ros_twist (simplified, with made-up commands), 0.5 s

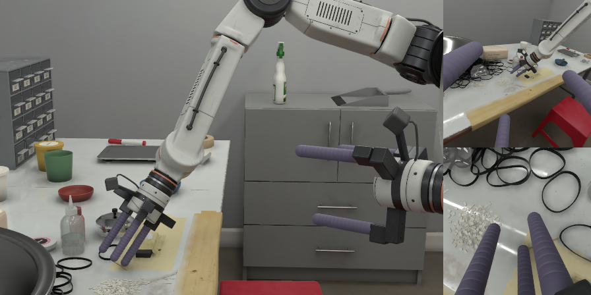R 765 -329 36, 63 11 -77, 53 -79 32, 43. L 574 107 298, 42 -90 -7, -84 -42 34, 116. Camera 1077 820 544, -42 -88 -24, -90 43 0

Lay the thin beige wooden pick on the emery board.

right_twist: {linear: {x: 0.002, y: 0.000, z: -0.013}, angular: {x: 0.00, y: 0.00, z: 0.00}}
right_gripper: {position: 0.043}
left_twist: {linear: {x: 0.000, y: 0.000, z: 0.000}, angular: {x: 0.00, y: 0.00, z: 0.00}}
left_gripper: {position: 0.116}
